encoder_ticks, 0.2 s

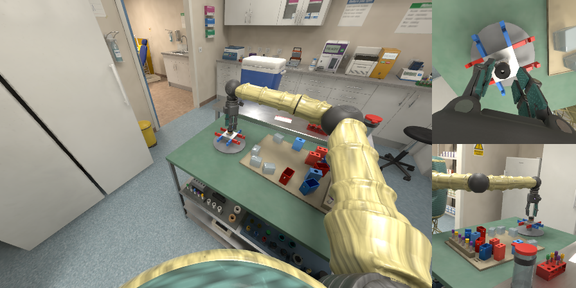R joints 97 42 85 82 95 91 125, 871 -262 147, 0 -1 -100, -100 -9 1, 46. Torso joints 639. Base. Head -12 40. Camera 134 -17 637, 75 -15 -64, -20 -98 0
3147,2523,3020,2979,3126,3083,3466,46,639,0,0,2048,1917,2501

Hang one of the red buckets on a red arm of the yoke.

3145,2542,3025,3008,3122,3085,3464,46,640,0,0,2048,1918,2500
